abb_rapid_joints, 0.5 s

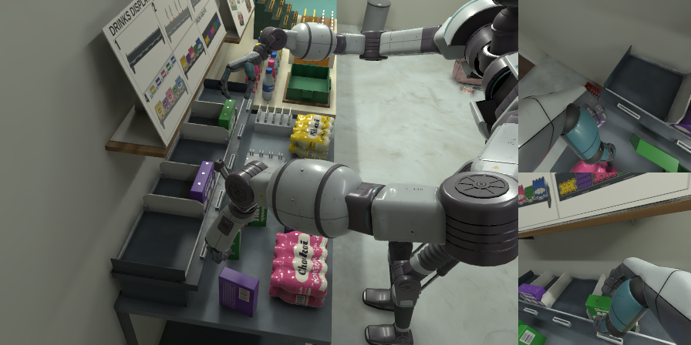R joints 60 48 -43 91 80 -50 36, 797 -202 297, -6 67 -74, 100 4 -3, 50, tips 21 23 153, 30 94 154, 6 93 154. L joints 117 64 -123 95 87 -59 96, 695 417 242, -10 -53 -84, -46 -72 52, 53, tips 21 -21 153, 30 -94 154, 6 -94 155. Torso joints 534. Base. Camera 562 1095 1089, 8 -74 -67, -99 -15 5
T_ROB_R: MoveAbsJ [60.2,47.9,-42.9,90.5,79.5,-50.4,36.0], vmax, fine, tool0;
T_ROB_R: g_MoveTo 50.4;
T_ROB_R: Set_thumb [21.5,22.7,152.8];
T_ROB_R: Set_index [30.0,93.8,154.1];
T_ROB_R: Set_middle [6.0,93.1,154.5];
T_ROB_L: MoveAbsJ [117.5,64.0,-122.5,95.2,87.4,-59.3,95.5], vmax, fine, tool0;
T_ROB_L: g_MoveTo 52.5;
T_ROB_L: Set_thumb [21.2,-21.5,153.2];
T_ROB_L: Set_index [29.7,-94.4,154.3];
T_ROB_L: Set_middle [5.6,-94.5,154.7];
Set_torso [534.3];
Set_base [0.0,0.0,0.0];

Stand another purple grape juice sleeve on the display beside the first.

T_ROB_R: MoveAbsJ [60.2,47.9,-42.9,90.5,79.6,-50.4,36.0], vmax, fine, tool0;
T_ROB_R: g_MoveTo 50.2;
T_ROB_R: Set_thumb [21.3,22.3,152.8];
T_ROB_R: Set_index [30.0,93.6,154.1];
T_ROB_R: Set_middle [6.0,93.9,154.5];
T_ROB_L: MoveAbsJ [115.6,61.7,-123.9,100.7,65.7,-73.2,115.6], vmax, fine, tool0;
T_ROB_L: g_MoveTo 52.3;
T_ROB_L: Set_thumb [21.3,-21.4,154.0];
T_ROB_L: Set_index [29.7,-94.2,155.1];
